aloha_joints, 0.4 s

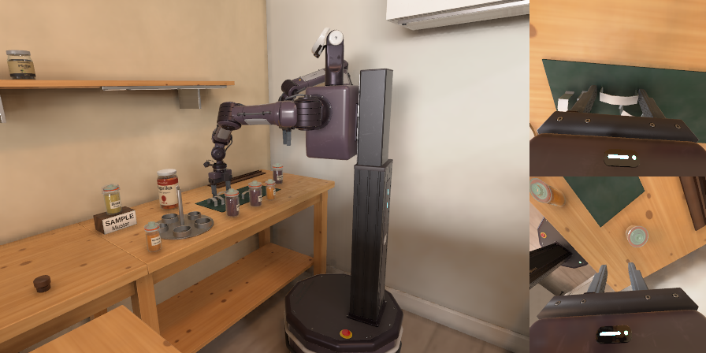R joints -27 131 35 127 -68 28 105, 391 -254 235, 0 -1 -100, 76 -65 0, 38. L joints 90 9 -118 60 -66 14 133, 578 84 20, -1 0 -100, -19 -98 0, 75. Torso joints 620. Base. Camera -374 1272 494, 50 -83 -25, -86 -50 -3
[1.578, 0.161, -2.056, 1.046, -1.146, 0.245, 2.313, 0.68, -0.468, 2.288, 0.618, 2.214, -1.186, 0.497, 1.839, 0.35, 0.620, 0.000, 0.000, 0.000]

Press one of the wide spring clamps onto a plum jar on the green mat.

[1.577, 0.159, -2.057, 1.043, -1.146, 0.247, 2.312, 0.50, -0.470, 2.290, 0.618, 2.212, -1.185, 0.497, 1.839, 0.35, 0.620, 0.000, 0.000, 0.000]
